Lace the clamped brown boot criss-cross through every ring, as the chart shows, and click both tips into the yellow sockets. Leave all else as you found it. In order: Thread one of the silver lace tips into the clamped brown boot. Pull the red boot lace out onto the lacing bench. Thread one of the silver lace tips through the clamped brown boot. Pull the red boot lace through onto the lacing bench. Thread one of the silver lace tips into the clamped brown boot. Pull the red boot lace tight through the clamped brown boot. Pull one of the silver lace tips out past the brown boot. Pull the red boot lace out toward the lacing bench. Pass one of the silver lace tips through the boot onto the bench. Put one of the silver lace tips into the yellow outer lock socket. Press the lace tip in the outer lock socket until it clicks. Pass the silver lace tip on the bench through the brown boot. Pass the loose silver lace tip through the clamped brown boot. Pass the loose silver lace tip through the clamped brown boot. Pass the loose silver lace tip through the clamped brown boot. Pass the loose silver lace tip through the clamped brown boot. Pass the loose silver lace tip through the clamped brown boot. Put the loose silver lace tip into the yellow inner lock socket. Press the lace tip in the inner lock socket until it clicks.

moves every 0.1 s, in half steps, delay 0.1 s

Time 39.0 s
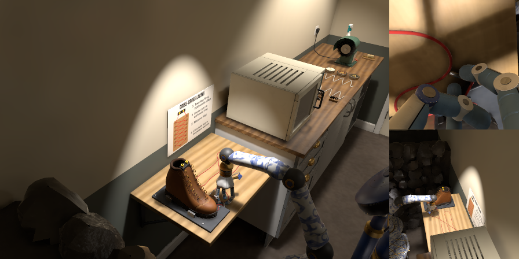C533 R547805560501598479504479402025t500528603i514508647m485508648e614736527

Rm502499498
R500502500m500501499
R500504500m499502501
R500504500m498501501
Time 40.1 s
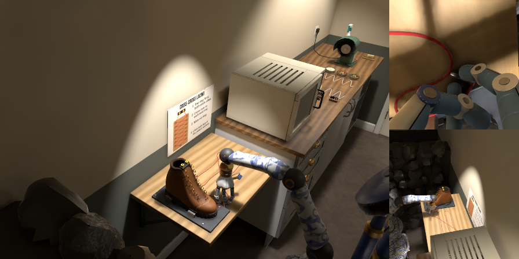C533 R547805560501598479504479402024t500528602i513508647m486508647e614736527

Rt500499500i495497500m505496500
Rt500500501
hold
hold
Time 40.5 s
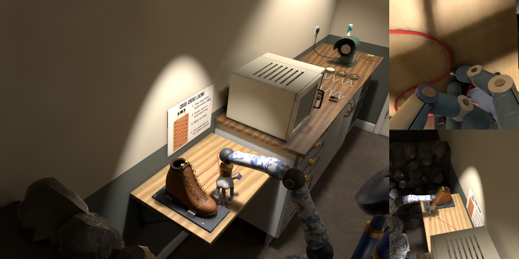C533 R547805560500598479504479402020t500528601i509505647m487508648e614736527

Ri499499500
Rt500500498i498498500m500499500
Rt500499498
Ri499498500
Ri500498500m500500501
Ri501498500m501499501
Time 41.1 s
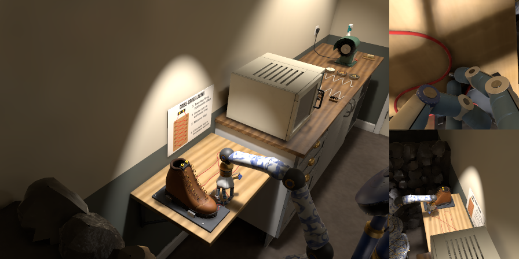C533 R547805560501598479504479402017t500528600i507505648m489506648e614736527

hold
Rt500501502
Ri497499497m504497497
Rt500500498i496500497m507496495
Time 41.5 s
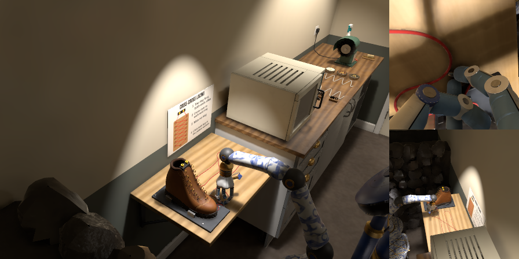C533 R547804560500598479504479402016t500527600i508503648m491506648e614736527

Rt500499498m508495495
Rt500499498m509494494
Rt500499499i496501498m510493493
Ri495501498
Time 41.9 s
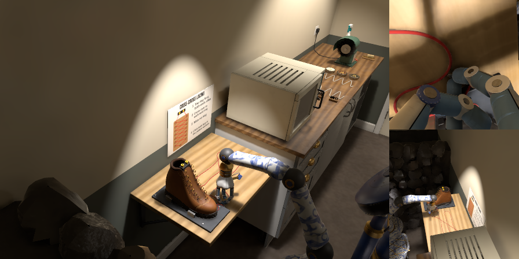C533 R547805560501598479504479402012t500527599i507503646m494504646e614736527

Ri492502498m510496495
Rt500501501i490502497m510499496
Rt500501502i489502497m510502497
Rt500501502i488502496m510504497
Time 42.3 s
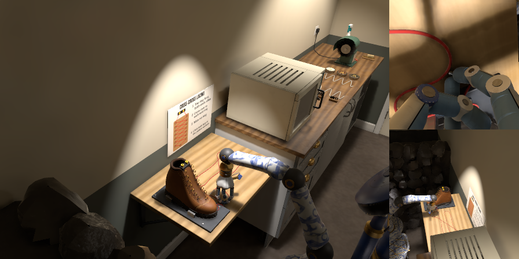C533 R547805560501598479504479402011t500527599i507503646m494500645e614736527

hold
hold
hold
hold
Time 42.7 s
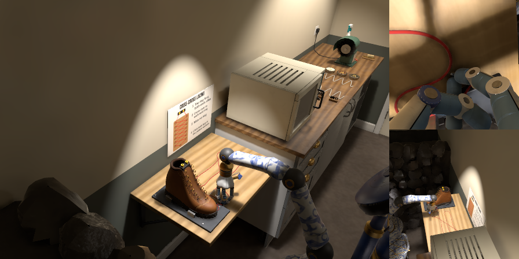C533 R547805560501598479504479402013t500528601i507505647m494503646e614736527

hold
hold
R500500502
R499498504
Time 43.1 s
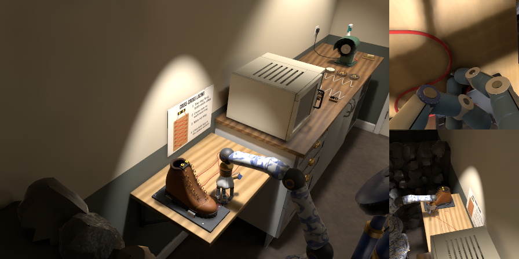C533 R547805560501598479504479402013t500528601i507506647m494504646e614736527

R500496510
R499496515
R500496516
R499498515
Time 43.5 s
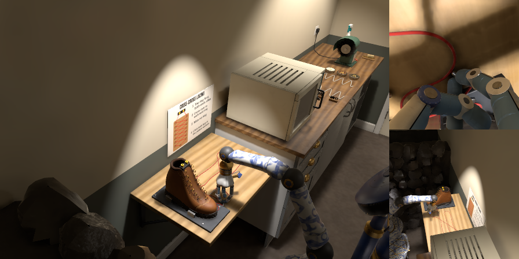C533 R547804562501598479504479402014t500528601i506507647m494505647e613737528

hold
hold
R500500500
hold
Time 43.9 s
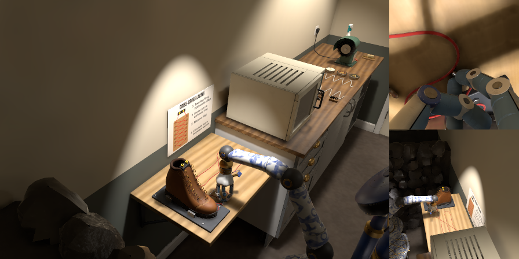C533 R547804564501598479504479402014t500528601i506507647m494505647e612738530

hold
R508494500
R519492502500502500500
R531492503500508500500
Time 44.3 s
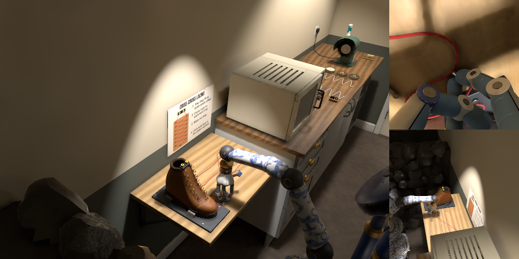C533 R548803564501598479504479402014t500528601i506507647m494505647e613738529

R540498503500514500500
R544500504500518500500
R540502505500516498500
R526506504500512498500
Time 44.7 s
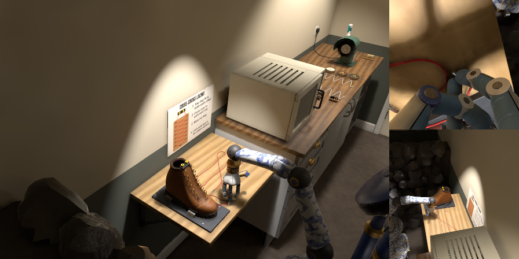C533 R556803565498598479494479402014t500528601i506507647m494505647e619734527

R513510501
hold
R500504500
hold
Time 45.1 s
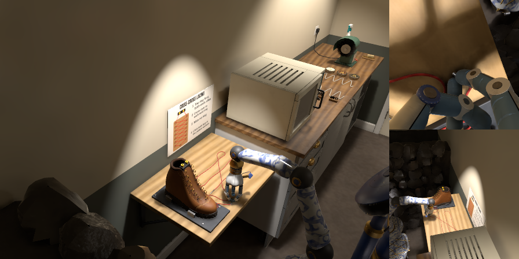C533 R559805565498598479490479403014t500528601i506507647m494505647e621732526

R500500500
Rt500500501i505503500m495503500
hold
Rt500499498m495503500
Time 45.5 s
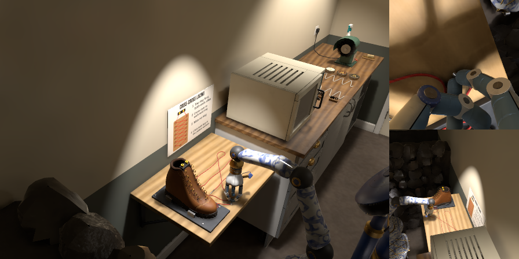C533 R559805565498598479490479403016t500528601i506508647m493506647e621732526

Ri506502500m494503500
Ri504499500m497501500
Rt500500499m498500500
Ri501498500
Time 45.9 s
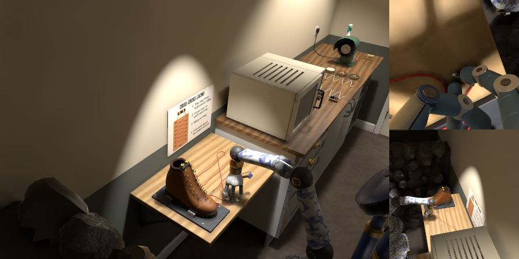C533 R559805565499598479490479403023t500527599i513510647m487508647e621732526

hold
Rt500500501i500499500
Rt500500502
Rt500501502
Rt500501503
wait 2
R499500494500506502500
R499498486500512502500
R499496480500518500500
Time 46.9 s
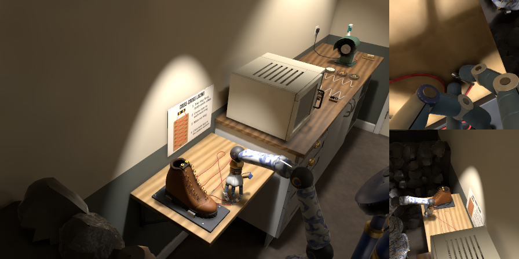C533 R558805564497598479488479403024t500528602i513508647m487508647e621732525

R498498476500522500500
R497500478500516500500
R498500484500508500500
hold
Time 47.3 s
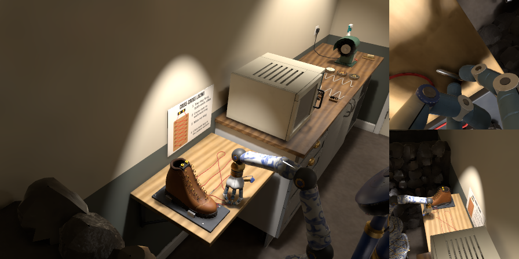C533 R558805560495598480476479405024t500529602i513508647m487508647e623730522

R500500498
hold
hold
hold
